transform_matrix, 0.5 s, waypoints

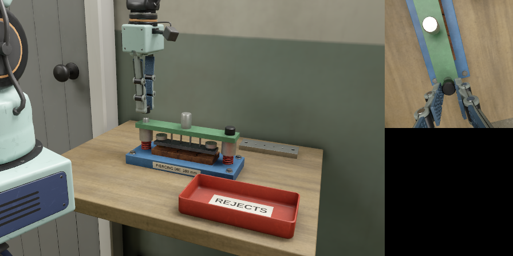R 428 103 146, 1 0 -100, -95 -32 0, 23. Base. Camera -134 -499 355, 74 59 -31, 63 -77 3
matrix: 0.316 -0.949 0.006 0.428 -0.949 -0.316 -0.002 0.103 0.004 -0.005 -1.000 0.146; gripper: 0.023
base: 0.000 0.000 0.000

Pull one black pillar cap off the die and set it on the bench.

matrix: 0.317 -0.948 0.002 0.398 -0.948 -0.317 -0.004 0.160 0.004 -0.001 -1.000 0.095; gripper: 0.000
